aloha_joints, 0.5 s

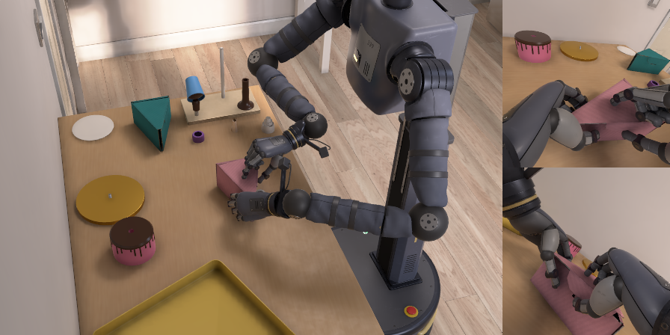R joints 49 13 -101 111 -27 -91 93, 453 77 929, 58 11 -81, 79 15 59, 27, tips 15 18 125, 15 75 125, 6 43 74, -10 40 66, -22 39 59. L joints 11 43 -30 105 74 -38 26, 485 120 899, -11 -75 -65, -99 14 0, 37, tips 15 -18 125, 21 -72 126, 5 -68 126, -12 -62 121, -28 -65 109. Torso joints 765. Base. Camera 840 1375 2167, -21 -72 -66, -96 28 0
[0.190, 0.756, -0.528, 1.827, 1.284, -0.660, 0.451, 0.38, 0.015, -0.018, 0.125, 0.021, -0.072, 0.126, 0.005, -0.068, 0.126, -0.012, -0.062, 0.121, -0.028, -0.065, 0.109, 0.863, 0.226, -1.758, 1.939, -0.469, -1.594, 1.621, 0.28, 0.015, 0.018, 0.125, 0.015, 0.075, 0.125, 0.006, 0.043, 0.074, -0.010, 0.040, 0.066, -0.022, 0.039, 0.059, 0.765, 0.000, 0.000, 0.000]

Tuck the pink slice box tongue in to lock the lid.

[0.193, 0.757, -0.529, 1.824, 1.295, -0.664, 0.441, 0.23, 0.013, -0.037, 0.121, 0.021, -0.057, 0.122, 0.004, -0.062, 0.123, -0.012, -0.060, 0.121, -0.027, -0.065, 0.109, 0.864, 0.228, -1.754, 1.930, -0.460, -1.585, 1.621, 0.12, 0.014, 0.023, 0.124, 0.016, 0.070, 0.125, 0.006, 0.043, 0.074, -0.010, 0.040, 0.066, -0.021, 0.039, 0.059, 0.765, 0.000, 0.000, 0.000]
